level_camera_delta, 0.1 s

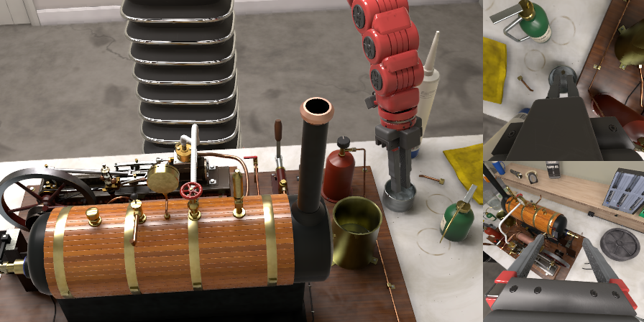R -460 467 644, 48 62 -62, -85 16 -50, 80. L 292 828 732, 15 95 -27, -87 0 -49, 13. Camera 1782, -2 72 70, 100 3 0

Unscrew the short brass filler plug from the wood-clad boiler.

R500500500500500500500 L476445487499505503520
